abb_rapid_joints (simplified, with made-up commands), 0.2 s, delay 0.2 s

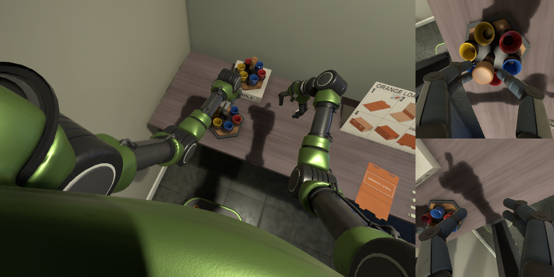R joints 0 25 77 35 -84 118, 650 -160 1061, -1 -2 -100, -43 -90 2, 63, tips 0 -40 145, 12 40 147, -12 39 147. L joints -12 23 65 5 -60 170, 620 106 966, -19 7 -98, 92 -34 -20, 41, tips 0 30 146, 12 -29 147, -12 -28 146. Torso joints 834. Base. Camera 91 19 1816, 37 13 -92, 34 -94 0
T_ROB_R: MoveAbsJ [-0.2,25.3,76.7,34.5,-83.7,117.6], v10, fine, tool0;
T_ROB_R: g_MoveTo 62.6;
T_ROB_R: Set_thumb [0.0,-40.2,145.3];
T_ROB_R: Set_index [11.5,39.8,147.0];
T_ROB_R: Set_middle [-11.5,39.3,146.5];
T_ROB_L: MoveAbsJ [-11.7,23.4,65.1,4.7,-60.4,170.3], v10, fine, tool0;
T_ROB_L: g_MoveTo 41.2;
T_ROB_L: Set_thumb [0.0,29.8,145.7];
T_ROB_L: Set_index [11.5,-28.6,146.5];
T_ROB_L: Set_middle [-11.5,-28.4,146.4];
Set_torso [834.3];
Set_base [0.0,0.0,0.0];

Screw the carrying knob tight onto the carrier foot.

T_ROB_R: g_MoveTo 63.3;
T_ROB_R: Set_thumb [0.0,-40.5,145.4];
T_ROB_R: Set_index [11.5,40.3,146.2];
T_ROB_R: Set_middle [-11.5,39.6,146.6];
T_ROB_L: MoveAbsJ [-11.7,23.4,65.1,4.6,-60.6,170.4], v10, fine, tool0;
T_ROB_L: g_MoveTo 32.8;
T_ROB_L: Set_thumb [0.0,24.8,145.7];
T_ROB_L: Set_index [11.5,-24.1,146.5];
T_ROB_L: Set_middle [-11.5,-23.9,146.4];
